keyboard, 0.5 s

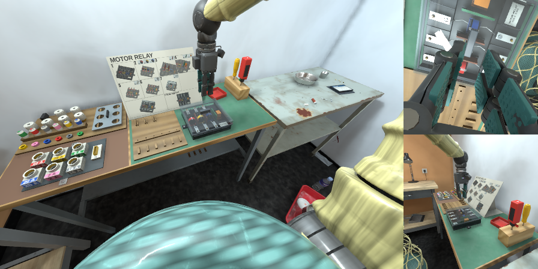R 16 295 528, 0 100 0, 36 0 -93, 24. Camera 482, 0 74 67, 100 0 0

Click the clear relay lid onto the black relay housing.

esc
